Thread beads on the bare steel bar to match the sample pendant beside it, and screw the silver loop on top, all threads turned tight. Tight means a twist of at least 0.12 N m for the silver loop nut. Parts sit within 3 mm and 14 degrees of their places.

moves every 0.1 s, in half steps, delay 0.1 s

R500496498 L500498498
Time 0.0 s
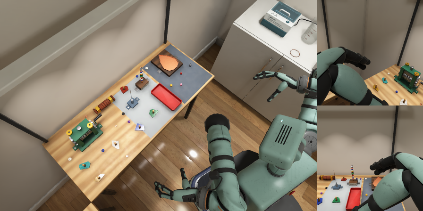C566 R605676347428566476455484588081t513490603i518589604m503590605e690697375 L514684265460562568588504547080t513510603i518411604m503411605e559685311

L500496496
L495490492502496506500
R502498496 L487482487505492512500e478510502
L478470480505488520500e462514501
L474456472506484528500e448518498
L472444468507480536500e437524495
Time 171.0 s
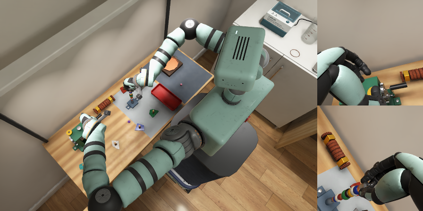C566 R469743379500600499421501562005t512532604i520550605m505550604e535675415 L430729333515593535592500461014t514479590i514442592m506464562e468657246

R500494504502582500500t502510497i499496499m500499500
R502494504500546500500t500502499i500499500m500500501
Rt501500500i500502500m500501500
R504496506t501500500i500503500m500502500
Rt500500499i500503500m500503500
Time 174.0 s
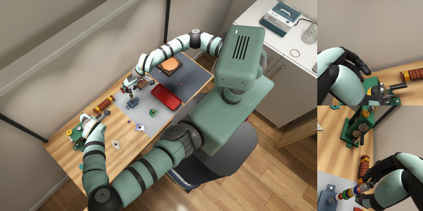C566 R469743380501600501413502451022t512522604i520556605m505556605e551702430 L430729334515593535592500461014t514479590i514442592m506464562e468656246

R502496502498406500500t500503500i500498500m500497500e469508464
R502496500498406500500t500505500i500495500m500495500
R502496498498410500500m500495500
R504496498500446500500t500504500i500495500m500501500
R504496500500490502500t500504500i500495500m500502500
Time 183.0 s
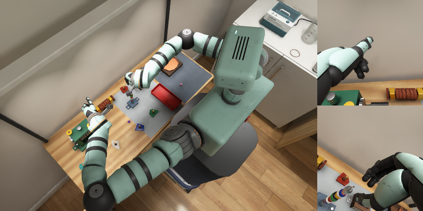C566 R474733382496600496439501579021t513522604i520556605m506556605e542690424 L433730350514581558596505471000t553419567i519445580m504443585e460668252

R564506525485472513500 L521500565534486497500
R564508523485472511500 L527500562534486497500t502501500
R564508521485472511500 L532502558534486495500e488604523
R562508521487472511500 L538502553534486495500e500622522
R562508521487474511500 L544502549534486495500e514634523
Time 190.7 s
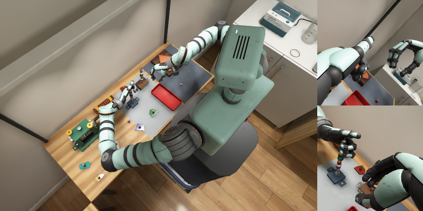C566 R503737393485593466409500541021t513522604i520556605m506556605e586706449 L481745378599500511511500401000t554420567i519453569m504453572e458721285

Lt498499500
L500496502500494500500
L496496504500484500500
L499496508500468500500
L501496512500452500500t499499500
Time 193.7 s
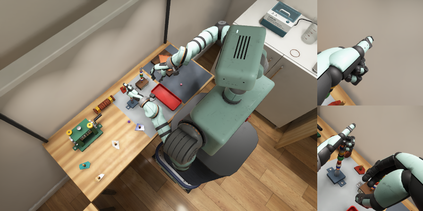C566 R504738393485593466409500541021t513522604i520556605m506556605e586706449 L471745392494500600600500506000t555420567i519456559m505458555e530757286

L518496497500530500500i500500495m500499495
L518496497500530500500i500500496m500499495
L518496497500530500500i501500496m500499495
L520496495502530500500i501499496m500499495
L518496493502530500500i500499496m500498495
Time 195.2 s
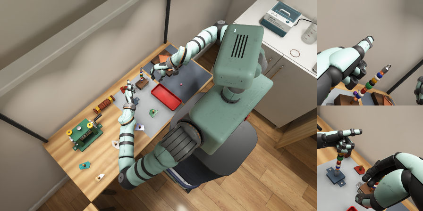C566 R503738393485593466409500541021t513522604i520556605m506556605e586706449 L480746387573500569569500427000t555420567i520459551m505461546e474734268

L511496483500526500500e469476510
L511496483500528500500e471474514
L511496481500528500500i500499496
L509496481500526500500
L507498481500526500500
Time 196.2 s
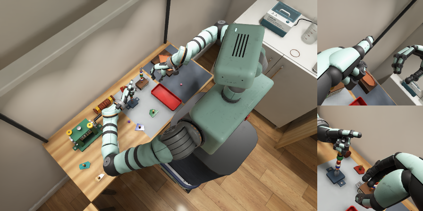C566 R504738393485593466409500541021t513522604i520556605m506556605e586706449 L482745380598500518518500402000t556420567i519460549m505461546e460722281

L501498486500516502500
L501498492500504500500i501498496m500498496
L502496494i500499500m500499500
Li500500507m500498512
Li500496516m500493524
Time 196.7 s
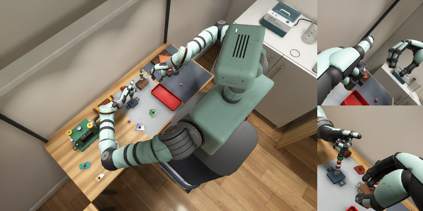C566 R504738393485593466409500541021t513522604i520556605m506556605e586706449 L481745378600499510510500400000t556420567i519461551m505462548e458721285

L502498496i500495516m499490524
Li500493513m499492516
Li500493510
Li500496505
Li500499500
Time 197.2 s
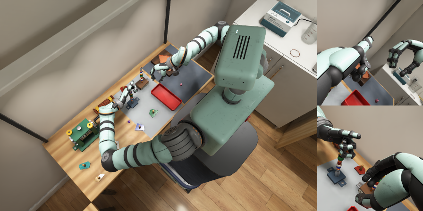C566 R503737393485593466409500541021t513522604i520556605m506556605e586706449 L481745378599500511511500401000t555420567i519452571m504453572e458721285

Lt499500501i500501497
hold
Lt498499500i500501499
Lt498499500
hold
L500496502500494500500
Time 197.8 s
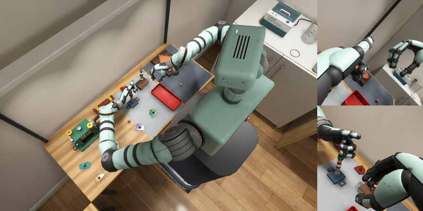C566 R503737393485593466409500541021t513522604i520556605m506556605e586706449 L481745378599500511511500401000t554420567i519454569m504453572e458721284

L496496504500484500500
L499496508500468500500
L501496512500452500500
L503496516500446500500t500500499
L503496516500444500500t501500500
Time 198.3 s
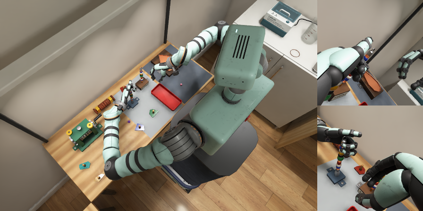C566 R503737393485593466409500541021t513522604i520556605m506556605e586706449 L480745382590500543543500410000t553419567i519454569m504453572e464725274

L501496516502442500500
L497496516502442500500
L495498516500442500500
L495498516500442500500t501501500
L493498515502442500500t500501500
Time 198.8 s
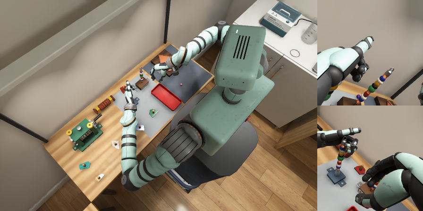C566 R503737393485593466409500541021t513522604i520556605m506556605e586706449 L477745388555500584584500445000t555420567i519454569m504453572e484741267

L493498513502442500500e626574527
L491496513500442500500t499500500e638564544
L489496511500440500500e655554565
L489496509500440500500
L488498507500442500500e670512600
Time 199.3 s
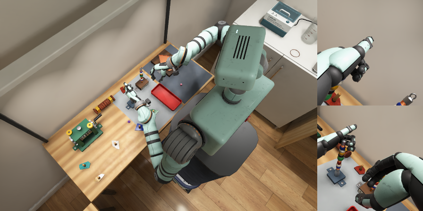C566 R503738393485593466409500541021t513522604i520556605m506556605e586706449 L472745391503500600600500497000t554420567i519454569m504453572e523756280

L493498509500462500500e610498578
L499498510i500502497m500502497e539496539
L500498506502496500500i500505491m500505490e505500514
Li500499500m500505490e500500504
Li500498503m500505490
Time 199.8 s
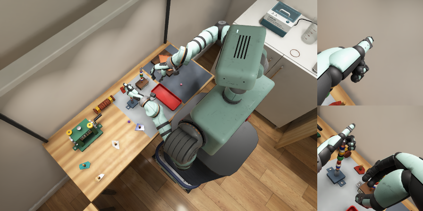C566 R503738393485593466409500541021t513522604i520556605m506556605e586706449 L470745392485500599599500515000t554420567i519457563m504457564e536756290

Li500500499m500500499
Li500501498m500500499
Lt499499500m500500498
Lt496498499i500501498m500500498
L502496500500502500500i500501497m500500497
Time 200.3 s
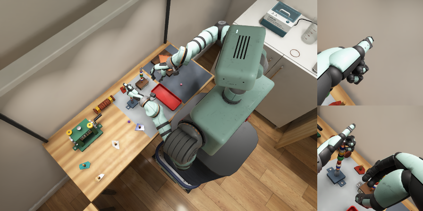C566 R503737393485593466409500541021t513522604i520556605m506556605e586706449 L470745393485500599599500515000t554420567i519456564m504458560e536756290

L506498500500510500500t499499500i500501496m500500497
L512498497500522500500t502501500i500501497m500500497
L516496497500528500500i500501496m500500497
L516496497502530500500i500501496m500500496
L518496497502530502500i500500496m500499496
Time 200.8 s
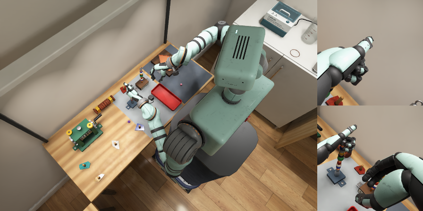C566 R503738393485593466409500541021t513522604i520556605m506556605e586706449 L473746392505500600600499495000t554420567i519456559m504458555e520756280

L518496495500530502500i500500496m500499497
L518496495500530500500i500500496m500499495
L518496495502528500500i500500496
L518496493502530500500i500500496m500499495
L518496493500530500500i500499496m500499495
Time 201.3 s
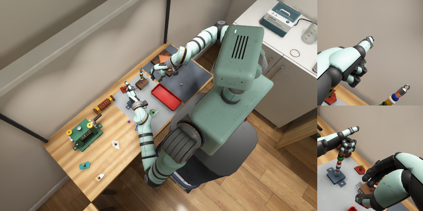C566 R503738393485593466409500541021t513522604i520556605m506556605e586706449 L476746390534500594594500466000t555421567i519456555m504459551e499750270

L518496493500528500500t499499500
L517496491500528500500i501499496m500498495
L517496489500528500500m500498495
L517496489502528500500
L515496489502528500500i500499496m500498495
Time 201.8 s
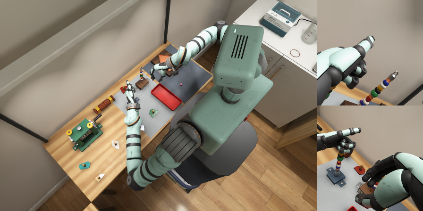C566 R503738393485593466409500541021t513522604i520556605m506556605e586706449 L478746388559500580580501441000t556421567i520457553m504461548e482740267

L515496487500528498500
L515496487498528498500i500499496
L513496485498528500500i500499496e469474508
L513496485500526500500e475480512
L511496483500526500500i500499496e471476514
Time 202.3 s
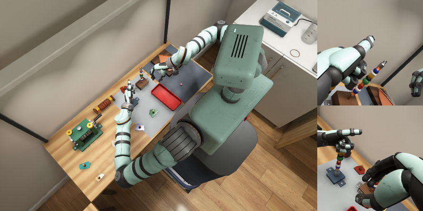C566 R503738393485593466409500541021t513522604i520556605m506556605e586706449 L480746385580500560560500420000t556421567i519458552m505461546e471731269

L511496481500528500500e471476516
L509498481500528500500
L507498481498526500500i501499496
L507498481498526500500
L505498482500528500500
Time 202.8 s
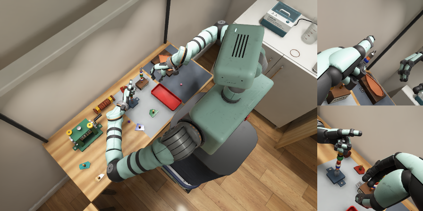C566 R504738393485593466409500541021t513522604i520556605m506556605e586706449 L482745382594500535535500406000t557422567i519459550m505461546e463725276

L503498480500526498500i500499496
L503498480500526498500
L501500482500526500500
L499500486500516500500
L499500492t499499500i500498496m500497496
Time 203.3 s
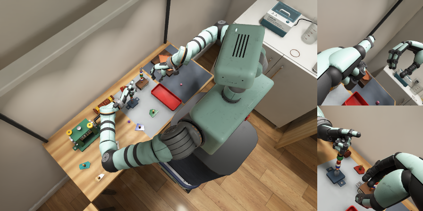C566 R504738393485593466409500541021t513522604i520556605m506556605e586706449 L482745378599500510510501401000t557422567i519460549m505462546e458721284

Li500499499m500499500
L500500496i500500507m500498512
Li500495518m500494524
Li500493518m500490524
Lt496498500i500492513m499492516
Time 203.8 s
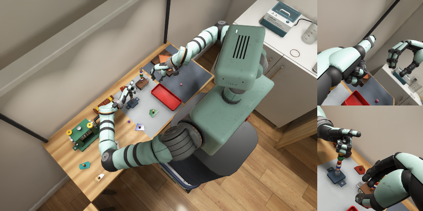C566 R503737393485593466409500541021t513522604i520556605m506556605e586706449 L481745378599500511511501401000t558422567i519457564m504458566e458721284

Lt495497500i500493509
Lt495497500i500498502
Lt495497500i500500499
hold
Li501502499m499500500
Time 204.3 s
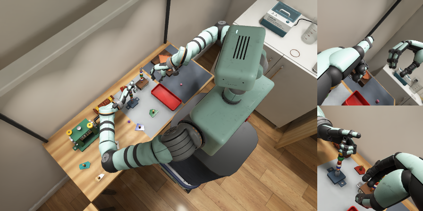C566 R503737393485593466409500541021t513522604i520556605m506556605e586706449 L481745378599500512512501401000t555420567i519453569m504453572e458721284

L504500502498502498500t496498500i501502499
Lm499500500
Lm499499500
L502498504500496498500i502500500
L498498506500486498500m499499501
L499498510498470500500i502500500m498499501
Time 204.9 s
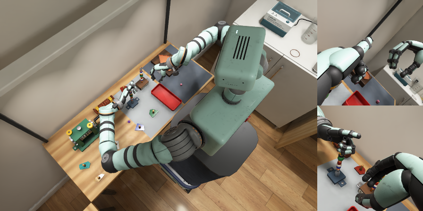C566 R503737393485593466409500541021t513522604i520556605m506556605e586706449 L481745378599500515515501401000t554419567i519456568m503456570e459722282

L503498514498454498500
L503496516500446498500t498499500i503500500
L503498518502442500500m498498501
L501498518502442498500t499500500i503500500
L499498516500442498500m498498501
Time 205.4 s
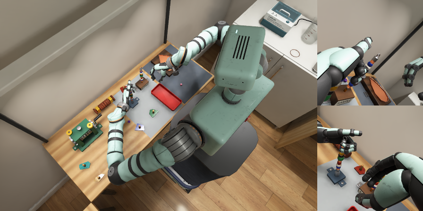C566 R503737393485593466409500541021t513522604i520556605m506556605e586706449 L480745384582501557557501418000t552419567i519458566m502459568e470731269

L499498516500442498500t500501500m497498502
L495496516500442500500
L493496515500440500500
L491498511502440500500t502500500e630574526
L489498509502440500500t502500500
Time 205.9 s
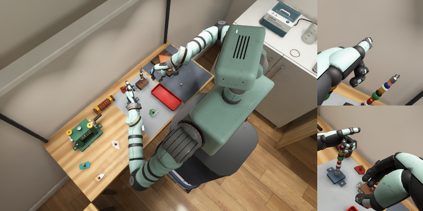C566 R503737393485593466409500541021t513522604i520556605m506556605e586706449 L476745389541500591591500459000t552419567i519459565m502461568e497749269

L489496509500440500500m498496502
L486496507500440500500
L486496505500442500500e668514598
L492498505500460500500e608498574
L496500506500482500500i505499498m496497498e539496535
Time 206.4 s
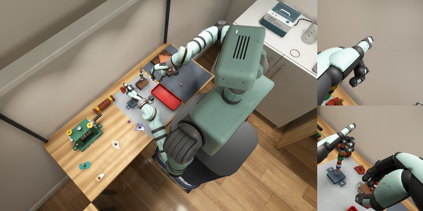C566 R504737393485593466409500541021t513522604i520556605m506556605e586706449 L471745392490500599599500510000t554419567i519459565m502461567e534756288

L500498504i504500500m497500500
Lt499500500i503500499m499500499
Li502500498m500500497
Li501500496m501500496
Lt497498500i500500495m501500495
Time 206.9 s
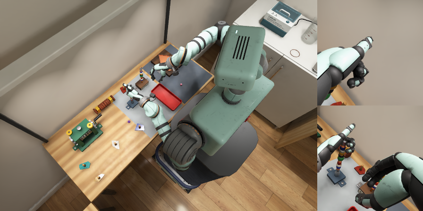C566 R503737393485593466409500541021t513522604i520556605m506556605e586706449 L470746392486500599599500514000t553419567i521460561m502463561e535756289

Lt495498499i500500495m501500495
L510496501502508500500i500500495m501500494
L518496501502522500500t498499500i500500495m501499494
L524496498500528500500t502501500i500500495m500499495
L526496496500528500500t504502501i499499495m500499495
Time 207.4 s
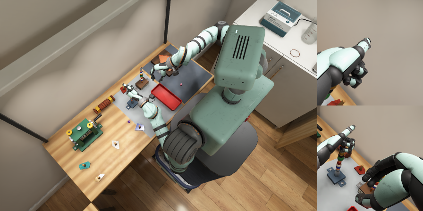C566 R503738393485593466409500541021t513522604i520556605m506556605e586706449 L471746392498500600600500502000t551418566i520459555m503462553e523756281

L526496496502528500500m500499495
L526494496502528502500i499499496m501498495
L526494494502526502500m501498496
L526494494502526500500i500499496m501498496
L525494492500526500500m500498496
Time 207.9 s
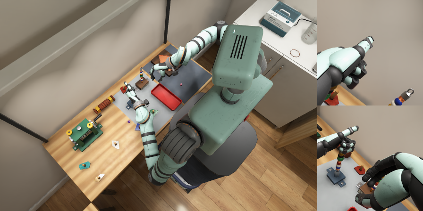C566 R503738393485593466409500541021t513522604i520556605m506556605e586706449 L475746391527500596596500473000t555420567i519459552m504461548e502751271

L525494490500526500500i500499496m500498495
L525494488502526500500
L525494488502526500500i500499496
L525494486500524500500
L525496484500524500500i500499496
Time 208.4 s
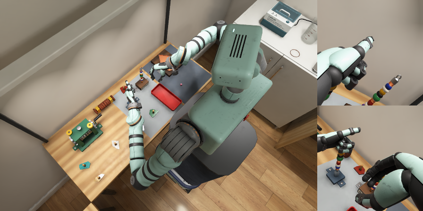C566 R503738393485593466409500541021t513522604i520556605m506556605e586706449 L477746389554500584584500446000t555420567i519460550m504461546e484741267

L523496482502524500500
L523494480502524500500
L521494480500524500500e474480504
L519496481500524502500e476482506
L518496479500524502500
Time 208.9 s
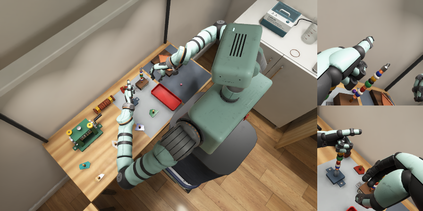C566 R503738394485593466409500541021t513522604i520556605m506556605e586706449 L480746386576500565565499424000t555421567i519460549m504462545e472732268

L516496479500522500500
L514496477502522500500
L514496477502524502500
L512496477500524502500
L510496475500524500500
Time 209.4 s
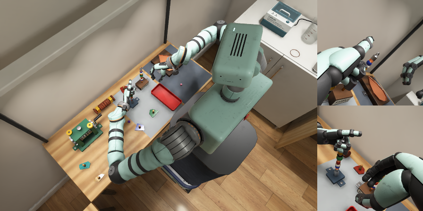C566 R503738394485593466409500541021t513522604i520556605m506556605e586706449 L481746383591500541541500409000t555421567i519460549m504462545e464726274

L508496475500524500500
L508496475500522502500
L506496475502522502500
L504496476502522500500
L503496482500514500500
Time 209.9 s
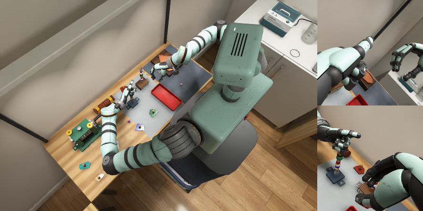C566 R503738394485593466409500541021t513522604i520556605m506556605e586706449 L482746379599499515515500401000t555421567i519460549m504462545e459722283

L503496492500502502500t499499500i501498496m500497496
L504498496i500499500m500499500
Li500498510m500498513
Li500495518m500493525
Li500495516m500490523
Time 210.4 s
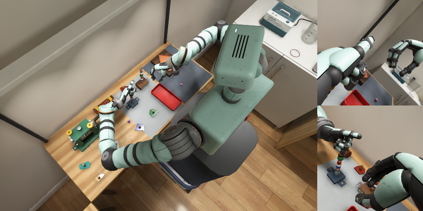C566 R503737393485593466409500541021t513522604i520556605m506556605e586706449 L481745378600500510510500400000t556421567i519460554m504462551e458722285

L502498498i500494512m500492516
Li500493508
Lt499499500i501494506
Li500498501
Li499502498
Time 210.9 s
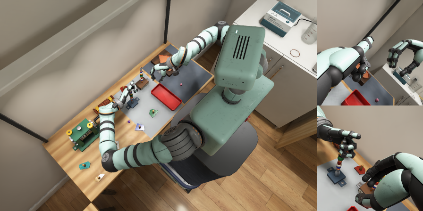C566 R503737393485593466409500541021t513522604i520556605m506556605e586706449 L482745378599500511511500401000t555420567i519451572m504454572e459722284

Lt499500500i500503497
Li500502498
hold
Lt497499499
L500496502500494500500
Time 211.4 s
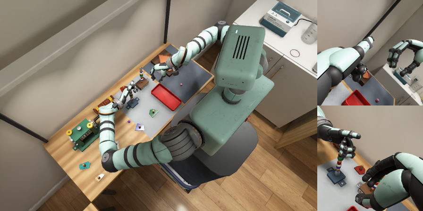C566 R503738393485593466409500541021t513522604i520556605m506556605e586706449 L481746378599500511511500401000t555420567i519454569m504453572e459722284

L498494502500484500500
L499494508500468500500t498498499
L501498512500452500500t501500500
L503498514502446500500
L503496516502444500500t502501501
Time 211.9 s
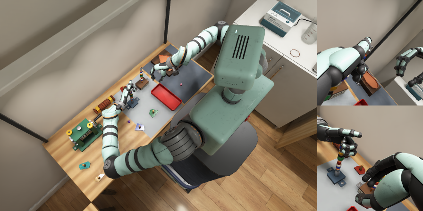C566 R503737393485593466409500541021t513522604i520556605m506556605e586706449 L480745381592501539539500408000t552419566i519454569m504453572e464726273

L499496518500442500500
L497498516500442498500
L497498514500442498500
L495496514500442500500
L493496515502442500500
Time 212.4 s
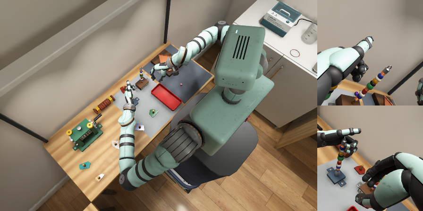C566 R503737393485593466409500541021t513522604i520556605m506556605e586706449 L478745387559500581581500441000t554420567i519454569m504453572e484741266

L491498513502442500500e626572527
L491498511500440500500e636562544
L489496511500440500500
L489496509500442500500
L488498507500444500500e664516596
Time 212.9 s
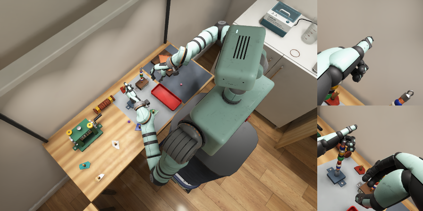C566 R503737393485593466409500541021t513522604i520556605m506556605e586706449 L473745391508500600600500492000t554420567i519454569m504453572e522756280

L493498509500462500500e606502574
L499500510500484502500i500502497m500501497e537498535
L500498506i500505491m500505490
Li500499500m500505490
Li500498503m500505490
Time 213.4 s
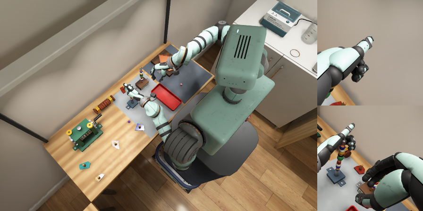C566 R504737393485593466409500541021t513522604i520556605m506556605e586706449 L470745392485500599599500515000t555420567i519457564m505456566e535756289

Li500500499m500500499
Li500501498m500500499
Li500501497m500500498
Li500501496m500500496
Li500501495m500500495
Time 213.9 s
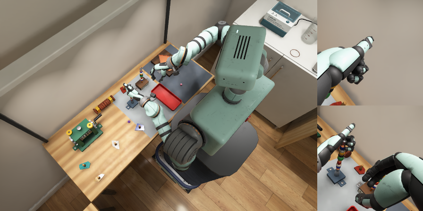C566 R504737393485593466409500541021t513522604i520556605m506556605e586706449 L470745392485500599599500515000t555420567i519456564m504459560e534756289

L508498501500510500500i500501495m500500496
L516498499500522500500i500501495m500499495
L520498499500530500500i500500495m500499495
L522496498502530500500i500500495m500499495
L524496496502530500500i500500496m500499495
